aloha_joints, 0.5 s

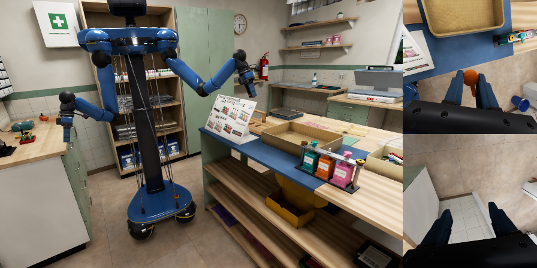R joints 46 -3 134 0 -112 34, 325 -471 181, 22 -23 -95, 96 20 18, 69. L joints 29 46 87 0 -112 -133, 628 520 341, 33 18 -93, 92 -27 28, 26. Torso joints 796. Base. Camera 1527 -196 555, -86 37 -36, 42 91 -5
[0.507, 0.810, 1.524, -0.002, -1.946, -2.319, 0.28, 0.804, -0.053, 2.332, -0.002, -1.952, 0.588, 0.73, 0.796, 0.000, 0.000, 0.000]

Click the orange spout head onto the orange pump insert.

[0.506, 0.809, 1.526, -0.002, -1.947, -2.319, 0.00, 0.805, -0.053, 2.332, -0.001, -1.952, 0.587, 0.73, 0.796, 0.080, 0.029, -0.007]
